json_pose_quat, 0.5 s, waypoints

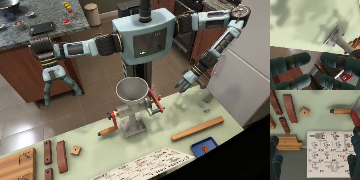R 300 -489 292, 50 0 -87, 0 100 0, 112, tips 19 -66 131, 19 66 131, -19 66 131, -19 -66 131. L 356 45 127, 1 -70 -71, 57 -58 58, 12, tips 19 15 107, 19 -14 107, -19 -14 107, -19 14 107. Base. Camera 835 -348 832, -62 21 -76, 37 93 -5
{"right": {"position": [0.300, -0.489, 0.292], "rotation": [0.258, -0.002, 0.966, -0.001], "gripper": 0.112, "thumb": [0.019, -0.066, 0.131], "index": [0.019, 0.066, 0.131], "middle": [-0.019, 0.066, 0.131], "ring": [-0.019, -0.066, 0.131]}, "left": {"position": [0.356, 0.045, 0.127], "rotation": [0.362, 0.883, 0.279, -0.111], "gripper": 0.012, "thumb": [0.019, 0.015, 0.107], "index": [0.019, -0.014, 0.107], "middle": [-0.019, -0.014, 0.107], "ring": [-0.019, 0.014, 0.107]}, "base": [0.000, 0.000, 0.000]}

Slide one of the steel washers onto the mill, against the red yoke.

{"right": {"rotation": [0.258, -0.001, 0.966, -0.001]}, "left": {"position": [0.337, 0.091, 0.089], "rotation": [0.117, 0.726, 0.670, -0.100], "gripper": 0.016, "thumb": [0.019, 0.016, 0.108], "index": [0.019, -0.016, 0.109], "middle": [-0.019, -0.016, 0.109], "ring": [-0.019, 0.016, 0.109]}}
